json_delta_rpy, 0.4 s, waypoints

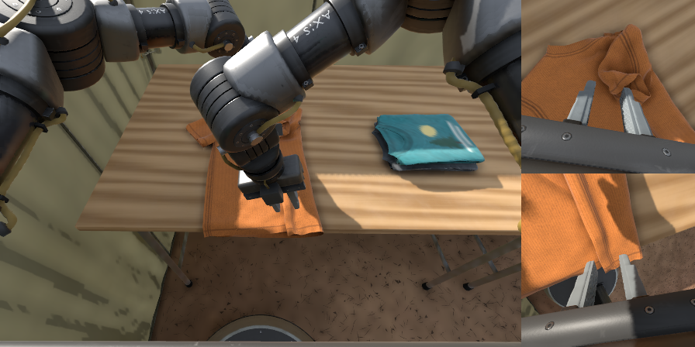R 389 -52 850, 0 -35 -94, -1 -94 35, 30. L 693 -16 868, 33 -34 -88, -72 -70 0, 34. Base. Head 0 52. Camera 125 0 1292, 62 0 -79, 0 -100 0

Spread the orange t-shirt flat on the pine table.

{"right": {"position": {"x": 25.2, "y": -40.1, "z": 29.7}, "rotation": {"roll": 7.0, "pitch": -1.6, "yaw": 0.3}}, "left": {"position": {"x": -21.7, "y": 86.6, "z": 40.6}, "rotation": {"roll": 2.1, "pitch": 6.6, "yaw": 14.1}}, "head": {"pan": 0.0, "tilt": -0.2}}
